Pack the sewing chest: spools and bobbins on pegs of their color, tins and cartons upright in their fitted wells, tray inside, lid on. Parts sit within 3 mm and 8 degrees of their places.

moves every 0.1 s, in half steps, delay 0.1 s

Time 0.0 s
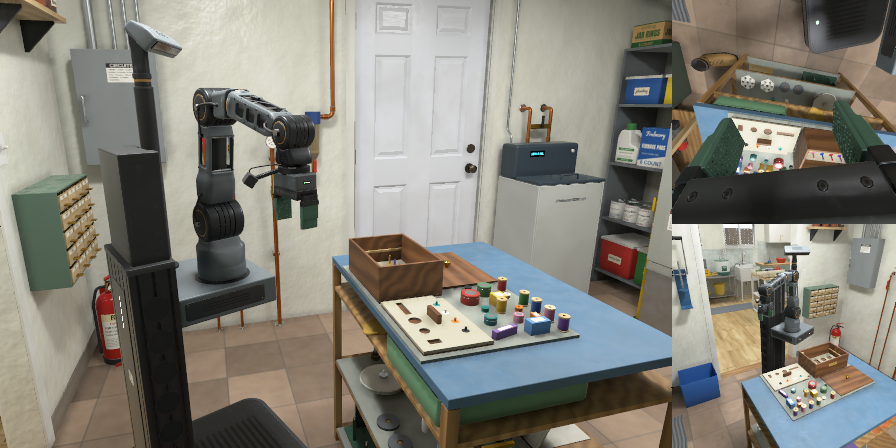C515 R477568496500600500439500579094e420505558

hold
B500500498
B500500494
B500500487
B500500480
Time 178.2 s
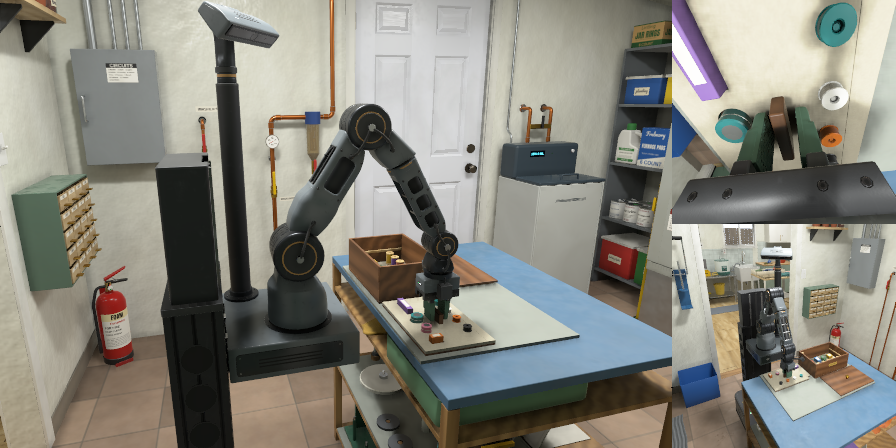C515 R561636516500600500596500527026e515516504

hold
hold
hold
hold
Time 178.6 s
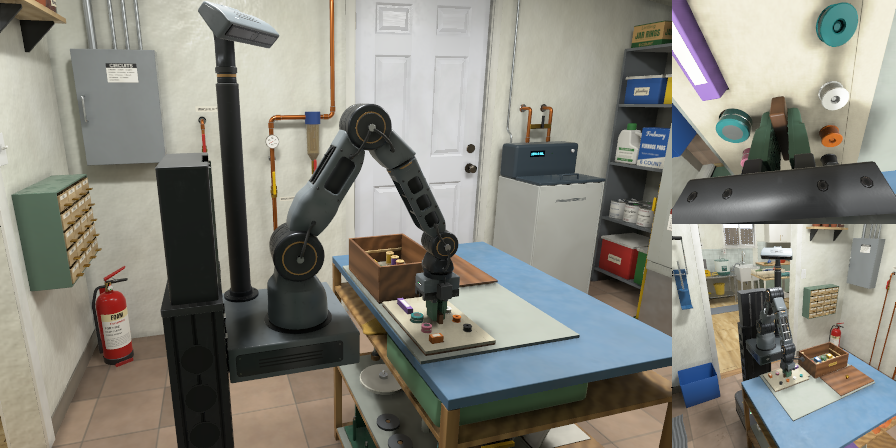C515 R561636516500600500596500527012e515516504

R500496500
R500472500
R500442500
R500422500
R500412500
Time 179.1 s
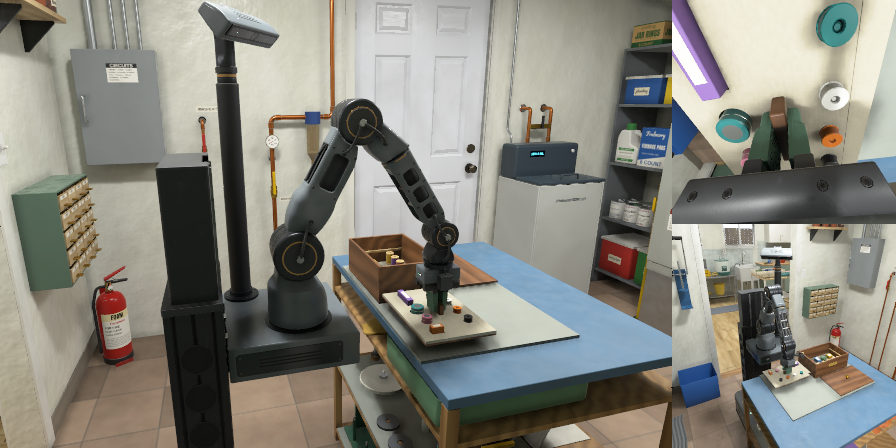C515 R561627516500600501596499527012e510513503

R500408502
R499412506500498500500
R497428514500486502500
R493448521500472502500
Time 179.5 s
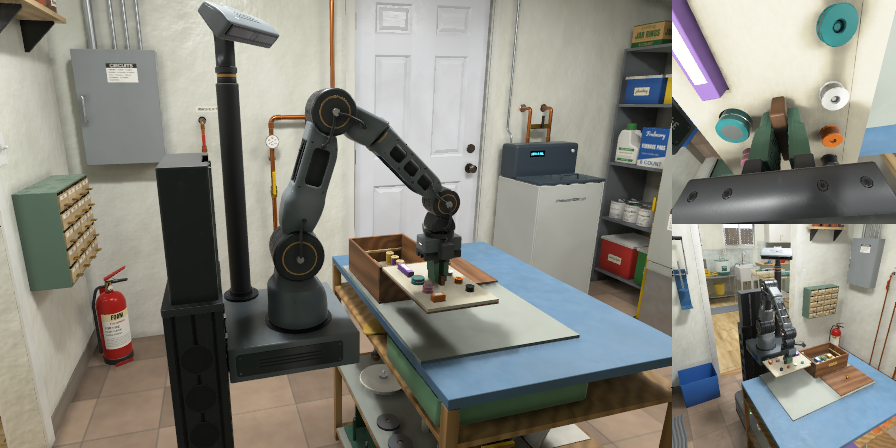C515 R561608517500600501596499530012e496508500

R494466525500466500500
R494476525500464500500
R493482523500462500500
R492486525500462500500
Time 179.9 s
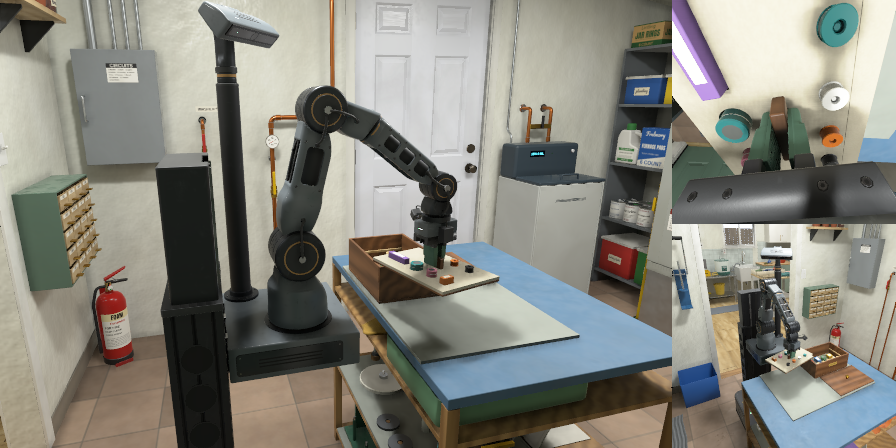C515 R559601523500600500582500557012e490506500

R492488527500464500500
R492490527500464500500
R492492527500464500500
R491494529500464500500
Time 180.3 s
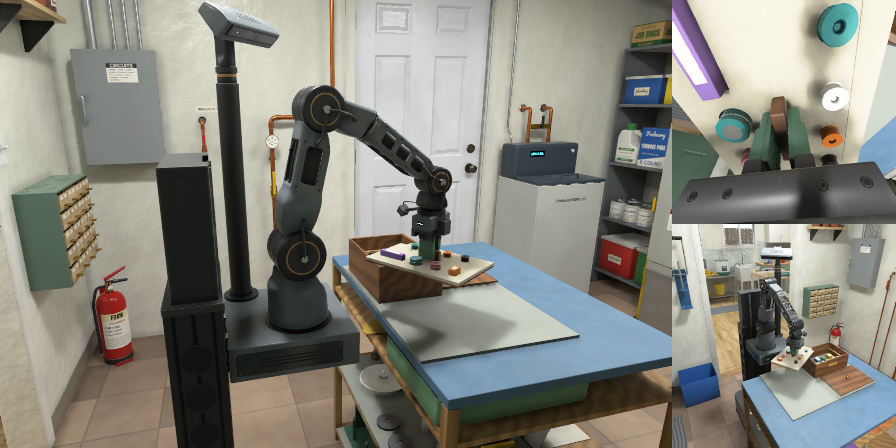C515 R558599529500600500565500576012e490506500

R491494529500464500500
R492494527500464500500
R490496526500464500500
R489498528500464500500
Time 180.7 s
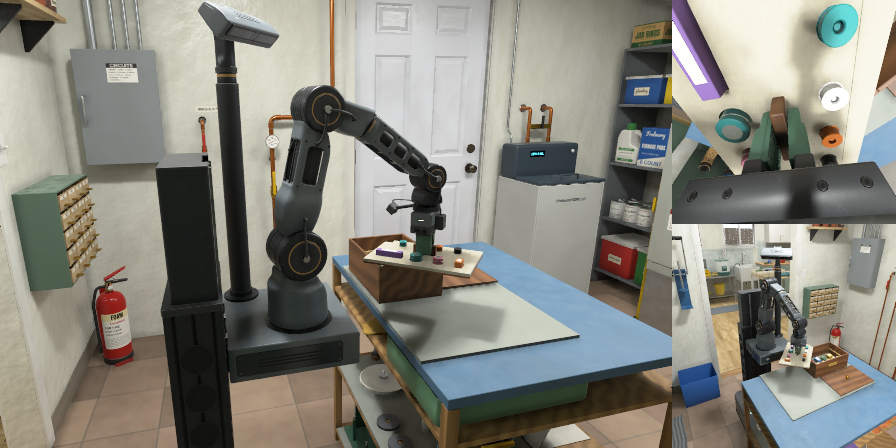C515 R555598536500600500538500593012e489506502

R491500529500464500500
R491500529500464500500
R492500527500464500500
R492500527500464500500
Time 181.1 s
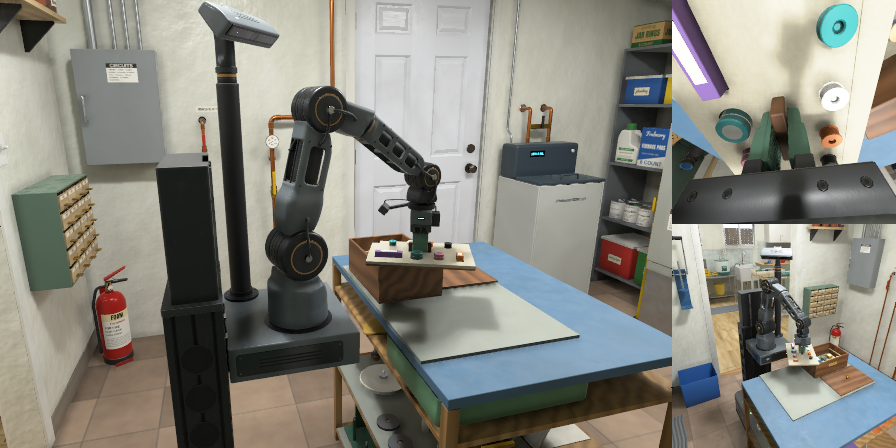C515 R553599542500600500510500600012e490507503

R491500529500464500500
R491500529500464500500
R492502527500464502500
R492502527500464502500
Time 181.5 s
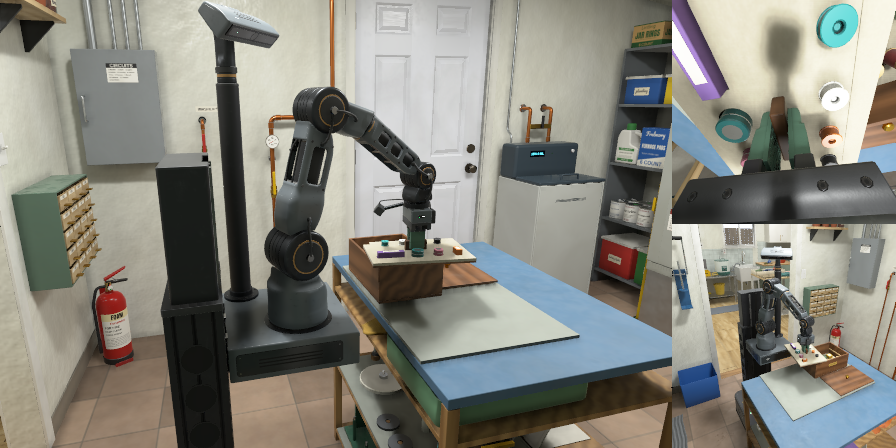C515 R552599548500600500485500599012e491507505

R491502529500464500500
R489502528500464498500
R490502526500464500500
R492502527500464500500
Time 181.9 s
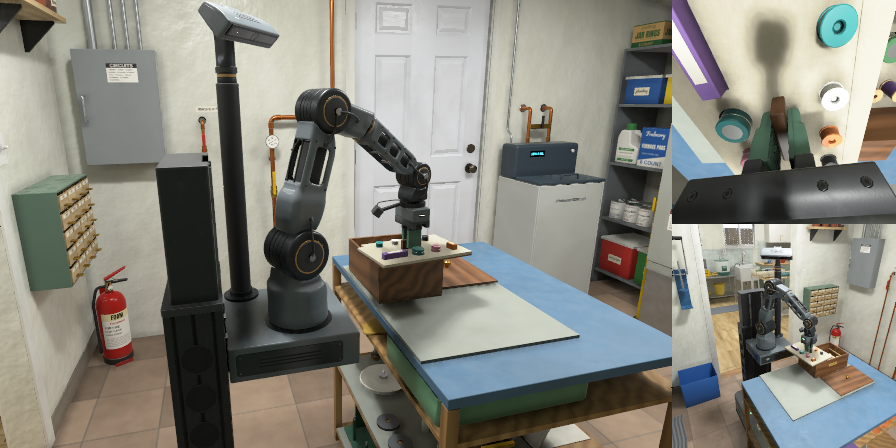C515 R549600555500600500454500589012e492508508

R491502529500464500500
R491502529500464500500
R491502529500464500500
R492502527500464500500
